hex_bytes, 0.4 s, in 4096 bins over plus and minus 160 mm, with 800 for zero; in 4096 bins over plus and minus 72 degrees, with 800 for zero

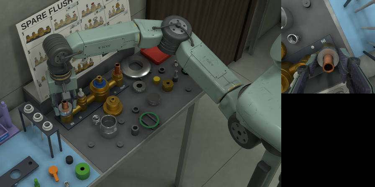R -198 1168 938, 0 100 0, -96 0 -30, 43. Camera 1246, 3 76 65, 100 -4 0

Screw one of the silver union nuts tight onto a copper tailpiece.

7FD8058037FE7FCDB3B84
